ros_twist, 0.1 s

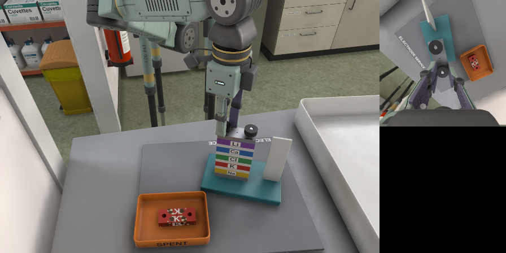R 738 125 185, 0 0 -100, 89 -45 0, 25. Base. Camera 1163 66 559, -74 -2 -67, -1 100 -2

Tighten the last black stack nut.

twist: {linear: {x: 0.000, y: 0.000, z: 0.000}, angular: {x: 0.00, y: 0.00, z: 0.00}}
gripper: {position: 0.035}
cmd_vel: {linear: {x: 0.000, y: 0.000}, angular: {z: 0.00}}
